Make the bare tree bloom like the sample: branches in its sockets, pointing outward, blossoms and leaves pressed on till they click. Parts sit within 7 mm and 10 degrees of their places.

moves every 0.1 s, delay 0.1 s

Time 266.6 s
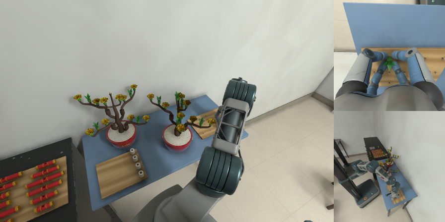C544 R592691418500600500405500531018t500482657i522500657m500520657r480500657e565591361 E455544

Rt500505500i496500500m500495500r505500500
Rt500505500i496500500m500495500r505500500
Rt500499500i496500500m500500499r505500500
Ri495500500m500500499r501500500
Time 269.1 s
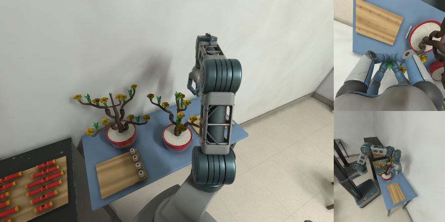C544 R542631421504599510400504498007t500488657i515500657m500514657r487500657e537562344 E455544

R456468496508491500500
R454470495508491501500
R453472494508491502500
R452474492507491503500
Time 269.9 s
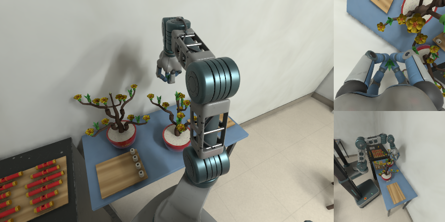C544 R502608416494595532404503473007t500488657i515500657m500514657r487500657e527554328 E455544

R449485486504491505500
R448487486503491505500
R448489485502491504500
R448491484501492504500
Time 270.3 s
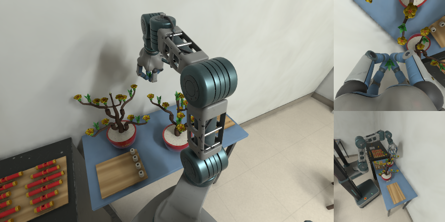C544 R480602411484592535408499461007t500488657i515500656m500514657r487500657e524553325 E455544

R450493484499493503500
R453494485495493500500
R457496487491493496500
R461498490488495493500
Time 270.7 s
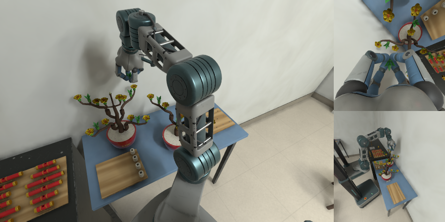C544 R459599404479593529413496451007t500488657i515500656m500514657r487500657e516554328 E455544

R465499491486496490500t500509496i491501496m501486493r511501495
R466500491486496489500i491501496m501486493r511501495e441511528
R467504491487496489500i491501496m501486492
R469509491489497490500i491501496m501485492r511501494
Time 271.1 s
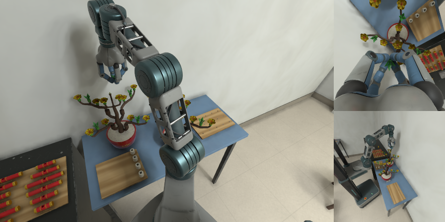C544 R444598399491599509416497446007t500488657i515500657m500514657r487500657e496558340 E455544

R481510494492499492500i491501496m501485492r511501494
R492506498i491501496m501485492r511501494
Ri491501495m502485492r511501494
Ri491501495m502485492r510501494
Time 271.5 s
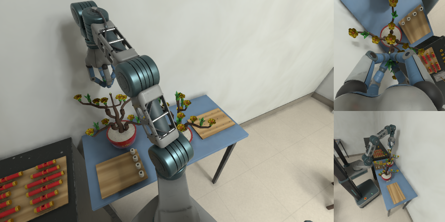C544 R437602397500600500417500445007t500488657i515500657m500514657r487500657e482562347 E455544

Ri491501496m502485492r510501495
Ri491501496m502485492r511501495
R500501500i491501496m502485492r511501495
R500505500i491501496m502485492r511501495
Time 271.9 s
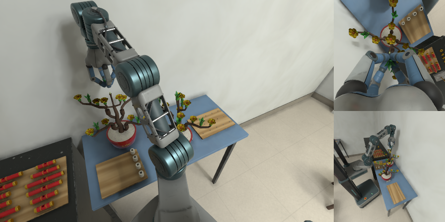C544 R437601397500600500417500445007t500488657i515500657m500514657r487500657e482562347 E455544

R499510500i491501495m502485491r511501494
R499512500i491501495m502485491r511501494
R500513500i491501496m502485492r511501494
R500513501i491501496m502485492r510501494
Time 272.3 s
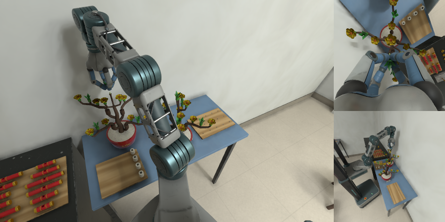C544 R437606397500600500417500445007t500488657i515500657m500514657r487500657e483562346 E455544

R500513501i491501496m502484492r510501495
R500511500i491501496m502484492r510501495
R500509500i491501496m502484491r510501495
R500506500i491501496m502483491r510501495
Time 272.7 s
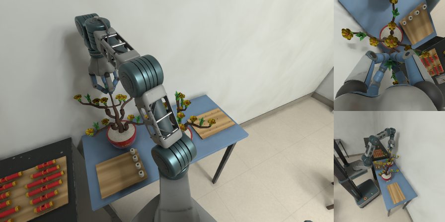C544 R437611398500600500417500445008t500488658i516500657m500515658r487500657e484562346 E455544

Ri491501496m502483491r510501495
Ri491501496m502483491r510501495
Rt501510495i491501496m502483491r510501495
Ri491501496m502483491r510501495
R500503500i491501496m502483491r510501495
R500505500i491501496m502483491r509501495
R500506500t501510495i491501496m502483491r509501496
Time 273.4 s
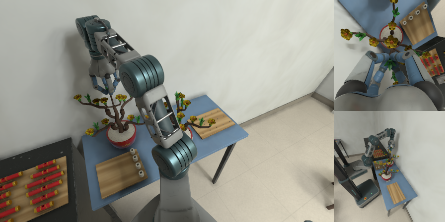C544 R437612398500600500417500445008t500487658i515500657m500515658r487500657e485562345 E455544

R500507500t501510495i491501496m502483491r509501496
R499507500t501510495i491501496m502483491r509501496
R499506500i491501496m502483491r509501496
R499502500t501510495i491501496m502483491r509501496
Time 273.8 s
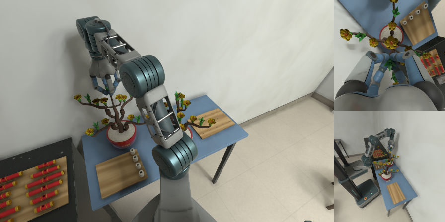C544 R437612398499600501416500445008t500488658i515500657m500515658r487500657e485561345 E455544

R499498500t501510495i491501496m502483491r509501496
R499498500t501510495i491501496m502483491r509501496
Rt501510494i491501495m502483490r509501495
Rt501510494i491501495m502483490r509501495
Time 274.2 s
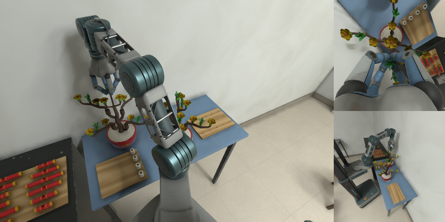C544 R437612398500600500417500445009t500487658i516500657m500515658r487500658e484562345 E455544

R500499500t501510494i491501495m502483490r509501495
Rt501510495i491501496m502483491r508501496
R500500500t501510495i491501496m502483491r508501496
R500501500t501508496i493501497m502487493r506501497
Rt500503499i498500499m501496498r502500499
Rt500499500i501500500m500501500r499500500
Rt500497500i503500500m500503500r497500500
Rt500495500i505500500m500505500r495500500
Rt500493500i506500500m500505500r494500500
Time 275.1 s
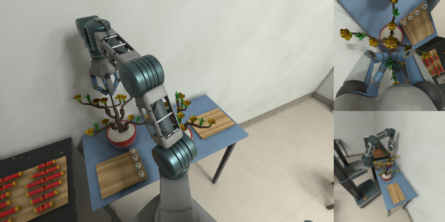C544 R437612398500600500417500445014t500485658i518500657m500517658r484500658e485562345 E455544

Rt500495500i503500500m500503500
Rt500498500i500500501
R500498500i499500500
R500489500503500502500
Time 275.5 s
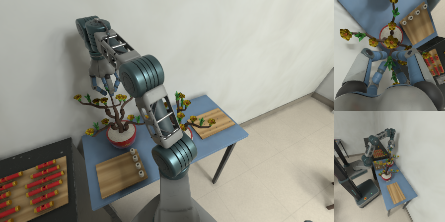C544 R437612398500600500417500445023t500479658i521500658m500521658r479500658e485562345 E455544

R501479499506500505500t500495500i505500500m500505500r494500500
R504469497508500508500t500483500i517500500m500517500r483500500
R507466493510500510500t500475500i528500500m500528500r472500500
R514477484512500512500t500476500i525500500m500525500r475500500
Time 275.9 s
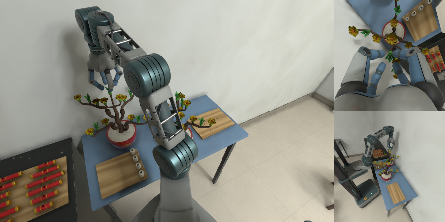C544 R438602397491599509417498445043t500468658i531500658m500531658r469500658e489559341 E455544

R522492475512500512500m500516499
R529499469508500509500
R530501468503500505500
R531502466500500499500
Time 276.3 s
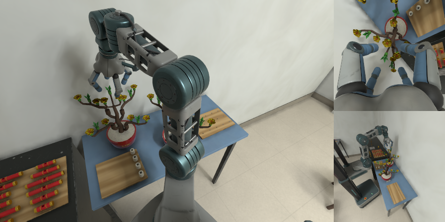C544 R447598387477594524417494444083t500449658i551500658m500551657r449500658e509552324 E455544

R533503463498500495500
R533503461495500494500
R533504464492500495500
R529504469489499493500
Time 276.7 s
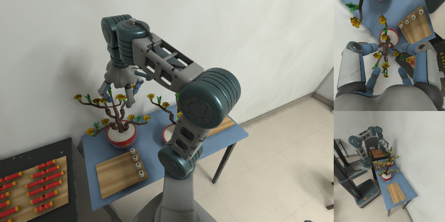C544 R461599372481596521417496445083t500449658i551500658m500551657r448500658e523553312 E455544

R525503474487499489500
R519503477487500487500
R517503480489500487500
R512501487493500491500
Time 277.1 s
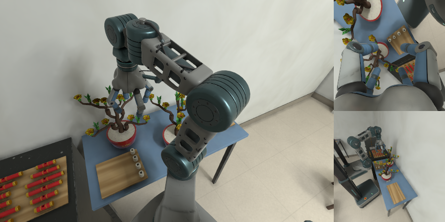C544 R471601360495600505417498445084t500449658i551500658m500551657r448500658e526554310 E455544

hold
hold
hold
hold
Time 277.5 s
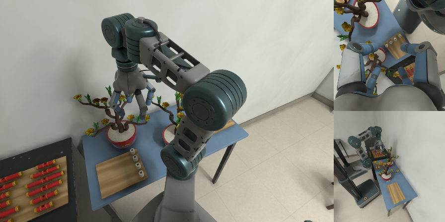C544 R473601358500600501417500445084t500449658i551500658m500551657r448500658e525553310 E455544

hold
hold
hold
hold
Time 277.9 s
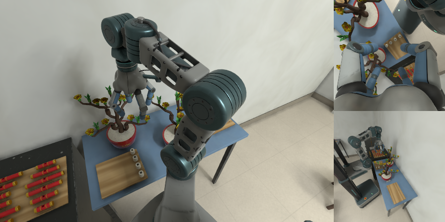C544 R473601358500600500417500445084t500449658i551500658m500551657r448500658e525553310 E455544

hold
hold
hold
hold
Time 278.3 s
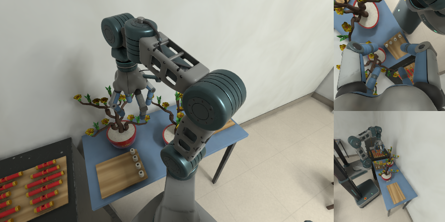C544 R473601358500600500417500445084t500449658i551500658m500551657r448500658e524553310 E455544

done
